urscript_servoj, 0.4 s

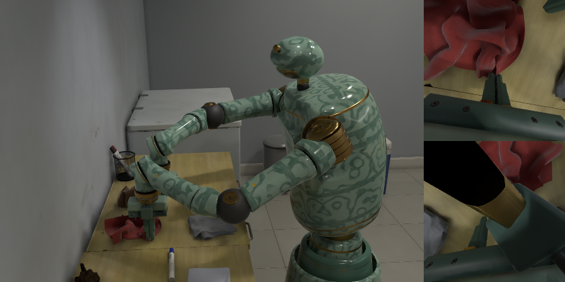R joints 101 -8 -92 52 113 -104 26, 611 56 805, 10 -6 -99, 92 -38 12, 26. L joints 77 22 -55 72 102 -127 -8, 628 177 766, 0 -1 -100, -100 1 0, 2. Torso joints 185. Base. Camera 476 1404 1482, -3 -94 -33, -100 4 -3
servoj([1.7643, -0.1472, -1.6047, 0.9022, 1.9678, -1.8136, 0.4551]) # right
rq_move(195) # right
servoj([1.3485, 0.3824, -0.9585, 1.2567, 1.7797, -2.2100, -0.1322]) # left
rq_move(250) # left
set_torso([0.185])
set_base([0.000, 0.000, 0.0000])

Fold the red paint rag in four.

servoj([1.7280, -0.1548, -1.6182, 0.8945, 1.9180, -1.7734, 0.4433]) # right
rq_move(232) # right
rq_move(253) # left
set_base([0.000, 0.000, -0.0001])
